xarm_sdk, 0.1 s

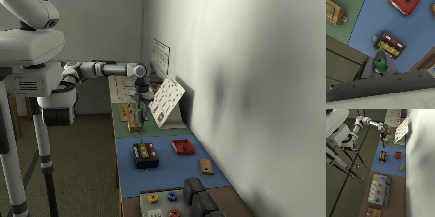R 576 220 228, 2 -1 -100, 77 -64 2, 31. Base. Camera 491 -907 709, 16 92 -37, 99 -14 7
arm.set_servo_cartesian([575.5, 219.9, 227.9, 178.8, -0.4, 50.3])
arm.set_gripper_position(240)
base.move(0.0, 0.0, 0.0)

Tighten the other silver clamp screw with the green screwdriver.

arm.set_servo_cartesian([572.7, 221.4, 225.9, 178.8, -0.4, 21.3])
arm.set_gripper_position(168)
base.move(-0.1, 0.0, 0.0)
